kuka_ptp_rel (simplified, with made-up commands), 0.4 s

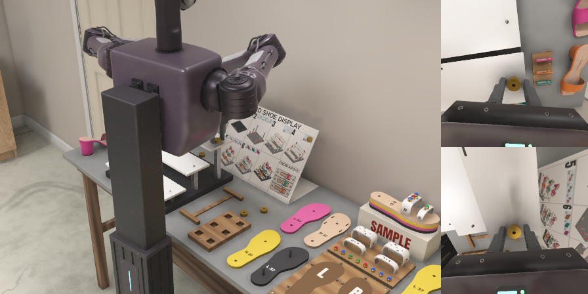R joints 99 -15 -120 76 -61 16 -73, 426 121 201, 0 -1 -100, 97 -24 0, 35. L joints 84 69 -99 85 -74 -1 85, 471 437 201, 0 0 -100, 37 93 0, 35. Torso joints 879. Base. Camera -952 -948 1106, 70 53 -48, 61 -79 1

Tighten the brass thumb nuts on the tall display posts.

R: PTP_REL {A1 0.14, A2 0.12, A3 0.03, A4 0.41, A5 0.14, A6 -0.30, A7 -45.25}
L: PTP_REL {A1 -3.19, A2 0.68, A3 4.24, A4 0.28, A5 -0.64, A6 -1.28, A7 46.60}
SET_torso({t1 -0.9})
